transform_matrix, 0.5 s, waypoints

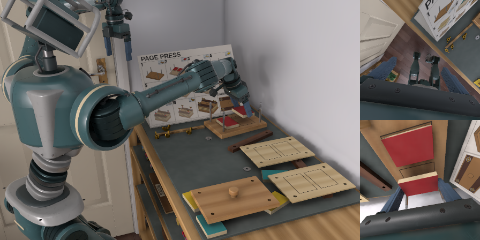R 691 -220 76, 35 -14 -93, 36 93 0, 81. L 388 150 310, 0 0 -100, 0 -100 0, 110. Base. Camera -485 -1026 708, 64 63 -43, 69 -72 -4
right matrix: -0.864 0.361 0.351 0.691 0.334 0.933 -0.135 -0.220 -0.376 0.000 -0.926 0.076; gripper: 0.081
left matrix: 1.000 0.000 0.001 0.388 0.000 -1.000 0.000 0.150 0.001 0.000 -1.000 0.310; gripper: 0.110
base: 0.000 0.000 0.000

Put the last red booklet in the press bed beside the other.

right matrix: -0.864 0.361 0.351 0.691 0.334 0.933 -0.136 -0.220 -0.376 0.000 -0.927 0.046; gripper: 0.096
left matrix: 1.000 0.001 0.001 0.389 0.001 -1.000 0.000 0.150 0.001 0.000 -1.000 0.310
